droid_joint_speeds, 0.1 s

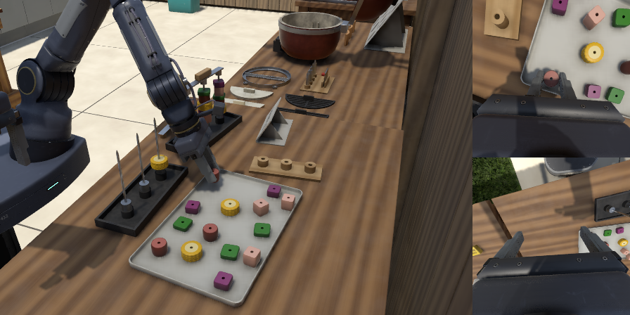R joints -10 12 7 90 -21 85 19, 422 -201 252, 0 0 -100, 0 100 0, 110. L joints -1 34 3 104 -61 33 -113, 549 225 42, 40 13 -91, 31 -95 0, 29. Torso joints 458. Base. Camera 1011 -494 627, -41 74 -54, 88 48 0

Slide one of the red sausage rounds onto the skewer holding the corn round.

[0.00, 0.00, 0.00, 0.00, 0.00, 0.00, 0.00, 0.00, 0.02, -0.67, 0.37, 0.12, 0.54, 0.52, -0.59, 0.75, -0.001, 0.000, 0.000, 0.00]
